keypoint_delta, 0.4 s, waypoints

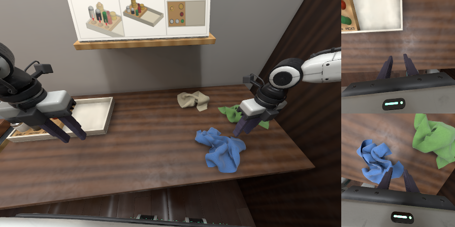R 287 422 275, 0 100 0, 97 0 26, 40. L -316 354 210, 0 100 0, 98 0 21, 40. Base. Head 3 49. Camera 1303, 0 75 66, 100 0 0

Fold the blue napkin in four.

R502561498504501503495501501 L500500500 B500500500 E500499
